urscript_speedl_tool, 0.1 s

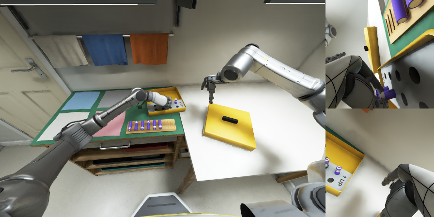R 247 387 492, 0 100 0, -6 0 100, 74, tips 9 -10 133, 17 112 134, 7 47 80, -11 44 71. L 41 499 559, 51 52 69, -81 2 59, 6, tips 16 -34 134, 17 -64 135, 7 -48 70, -11 -46 63. Base. Head -4 45. Camera 564, 0 71 70, 100 0 0

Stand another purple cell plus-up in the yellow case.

speedl(in_tool([0.000, 0.000, 0.000, 0.00, 0.00, 0.00]), a=5) # right
rq_move(74) # right
set_thumb([0.000, 0.000, 0.000]) # right
set_index([0.000, 0.000, 0.000]) # right
set_middle([0.000, 0.000, 0.000]) # right
set_ring([0.000, 0.000, 0.000]) # right
speedl(in_tool([0.000, 0.000, 0.000, 0.00, 0.00, 0.00]), a=5) # left
rq_move(255) # left
set_thumb([-0.010, 0.015, 0.008]) # left
set_index([-0.009, -0.013, -0.001]) # left
set_middle([0.000, 0.000, 0.000]) # left
set_ring([0.000, 0.000, 0.000]) # left
set_base([0.000, 0.000, 0.00])
set_head([0.00, 0.00])
